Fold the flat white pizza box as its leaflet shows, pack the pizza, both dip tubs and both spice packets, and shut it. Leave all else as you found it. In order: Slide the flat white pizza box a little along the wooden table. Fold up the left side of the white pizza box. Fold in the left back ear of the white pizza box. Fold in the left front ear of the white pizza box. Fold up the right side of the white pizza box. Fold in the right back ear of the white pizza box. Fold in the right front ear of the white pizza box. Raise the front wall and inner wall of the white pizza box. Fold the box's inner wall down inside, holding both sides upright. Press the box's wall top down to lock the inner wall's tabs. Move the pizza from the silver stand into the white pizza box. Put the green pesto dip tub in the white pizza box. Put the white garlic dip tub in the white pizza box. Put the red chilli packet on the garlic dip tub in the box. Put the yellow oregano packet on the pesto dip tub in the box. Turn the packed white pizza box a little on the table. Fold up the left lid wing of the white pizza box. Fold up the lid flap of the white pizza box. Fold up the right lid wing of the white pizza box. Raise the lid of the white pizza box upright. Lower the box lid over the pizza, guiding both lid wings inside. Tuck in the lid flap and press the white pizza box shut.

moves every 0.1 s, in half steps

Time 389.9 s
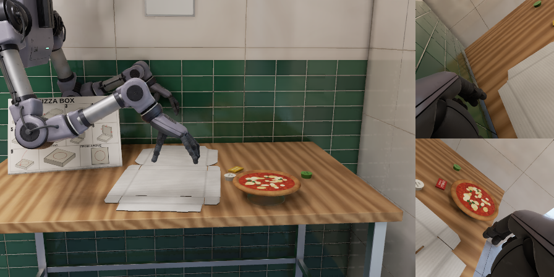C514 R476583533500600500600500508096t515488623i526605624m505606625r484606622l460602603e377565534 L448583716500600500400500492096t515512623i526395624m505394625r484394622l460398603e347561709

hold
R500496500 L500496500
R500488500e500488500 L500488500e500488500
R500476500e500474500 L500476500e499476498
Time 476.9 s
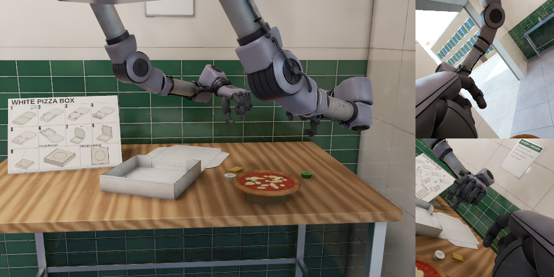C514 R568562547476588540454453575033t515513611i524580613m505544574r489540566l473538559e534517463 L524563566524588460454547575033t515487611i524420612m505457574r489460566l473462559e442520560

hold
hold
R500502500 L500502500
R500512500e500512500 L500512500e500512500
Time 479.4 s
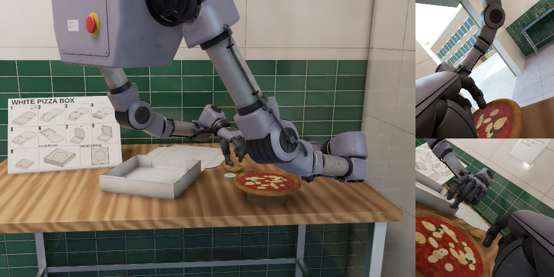C514 R568598547476588540454453575033t515513611i524580613m505544574r489540566l473538559e534553463 L524598566524588460454547575033t515487611i524420612m505457574r489460566l473462559e442556560

R502552499 L506550501
R497564502 L506562498
R492560506 L508558494
R482540513 L518538487
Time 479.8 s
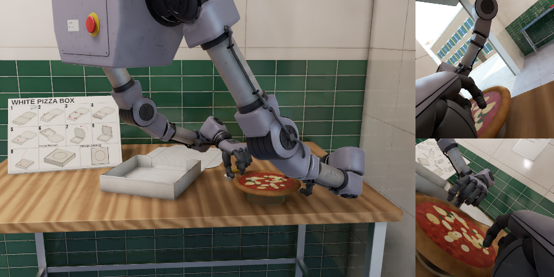C514 R567610548475588541454452575033t515513611i524580613m505544574r489540566l473538559e535552468 L525610565524588460454547575033t515487611i524420612m505457574r489460566l473462559e446553562

R474516518 L527516483
R475498517493500497500 L526498484507500503500
R484488511489500495500 L516488489511500505500
R492482506491500494500 L509484491508500504500
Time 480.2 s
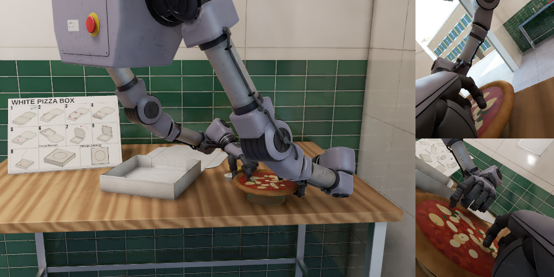C514 R562611551477590537453457577034t515513611i524580613m505544574r489540566l473538559e531554469 L530611562523590463453543577033t515487611i524420612m505457574r489460566l473462559e449553561

R497482502 L503482498505500504500
R500488500499500498500 L501488502
hold
hold
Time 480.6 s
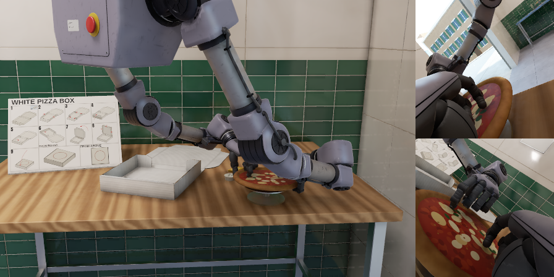C514 R562608551479591535452459578034t515513611i524580613m505544574r489540566l473538559e530554467 L530608562521591465452540578033t516487611i524420612m505457574r489460566l473462559e449553559

Rt500501499
hold
hold
R501500502 L501498502
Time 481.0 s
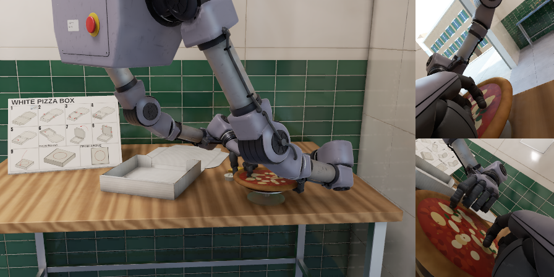C514 R562608551479591535452459578034t515513611i524580613m505544574r489540566l473538559e530554467 L530608562521591465452541578033t516487611i524420612m505457574r489460566l473462559e449553559

R502498503
hold
hold
hold
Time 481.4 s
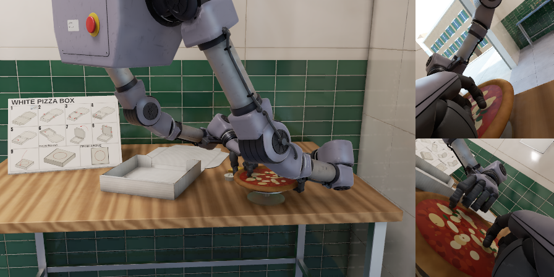C514 R562608551479591535452459578033t515513611i524580613m505544574r489540566l473538559e531554468 L530608562521591465452541578033t516487611i524420612m505457574r489460566l473462559e449553559

R499492498 L500490500
R497482500t500500501 L497482500
R493476500500496500500 L490476497500496500500
R486474500500492500500 L483474493500492500500
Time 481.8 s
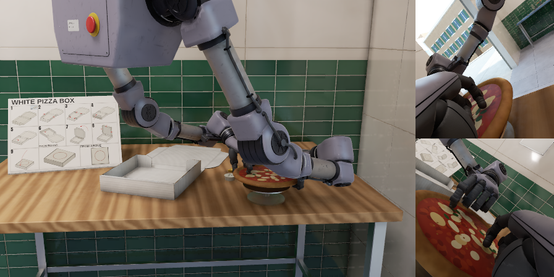C514 R561605551478591535451459577034t515513611i524580613m505544574r489540566l473538559e530554467 L529605562522591466451541577033t516487611i524420612m505457574r489460566l473462559e447554557

R474476501498488501500t500501500 L468476486500488500500t499499500
R462478502498482501500 L455478480500482500500
R451486503500476500500 L443488474500476500500
R442494504500474500500 L436496471500474500500
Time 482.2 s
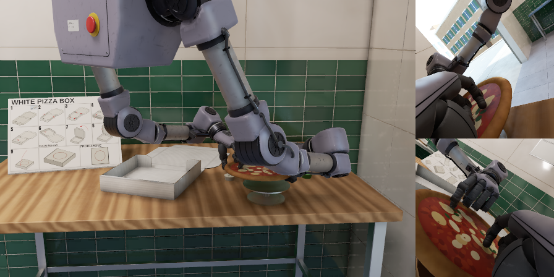C514 R554600552474591532442459570034t515513612i524580613m505544574r489540566l473538559e528555468 L520600558526592469441540570033t515487611i524420612m505457574r489460566l473462559e434561547

R439498504500472500500t500501499 L434500468500474500500
R439500504500472500500 L435500470500472500500
R440500505500472500500 L438498470499472498500t501499500
R436498506500470500500 L435500467498472501500
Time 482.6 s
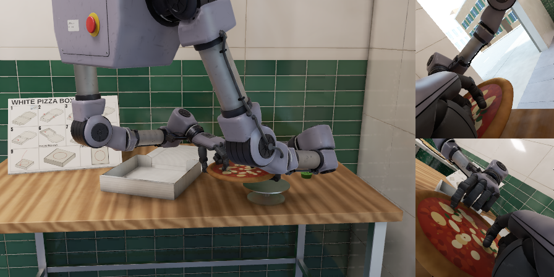C514 R542601552469591527430459558033t515514611i524580613m505544574r489540566l473538559e523557472 L508600553531592475429540558033t515487611i524420612m505457574r489460566l473462559e414563532

R437498505498472501500 L437500469498472501500
R439500504498474501500 L441500471500474500500
R446500503500476500500 L448500475500478500500
R456498504500480500500 L459500480500482500500
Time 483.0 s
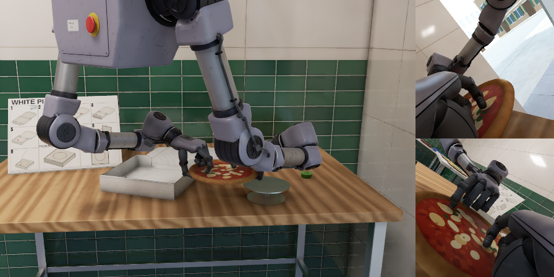C514 R526601553464591519418459541033t515514611i524580613m505544574r489540566l473538559e517558477 L493600545536592482418540541033t516487611i524420612m505457574r489460566l473462559e396559519

R471498503500486500500 L474500487502486499500
R481498501498492501500 L483500490500492500500
R491500501498496501500 L492500496500496500500
R498500501t500499500 L499500498
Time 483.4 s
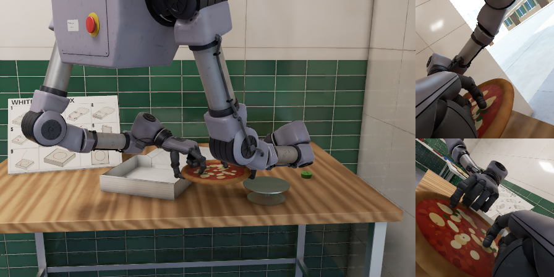C514 R521600553462591516416459535033t515514611i524580613m505544574r489540566l473538559e515558479 L489600543538591485415541535033t516486611i524420612m505457574r489460566l473462559e390556514

hold
Lt499499500
R500498500
hold
